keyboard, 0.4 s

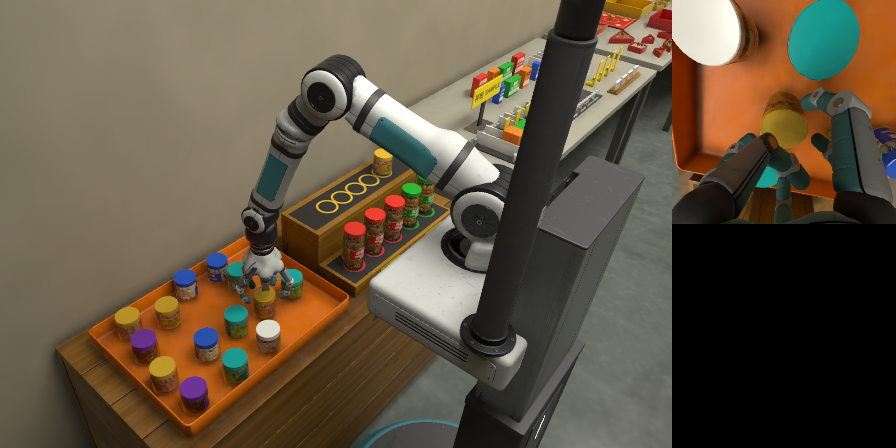R -149 1060 1082, 0 100 0, -24 0 97, 63, tips 0 28 100, 43 -14 147, 27 37 147, -27 36 147, -43 -14 147. Base. Camera 1141, 2 61 79, 100 -4 0

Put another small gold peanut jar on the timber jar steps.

> f14 x1
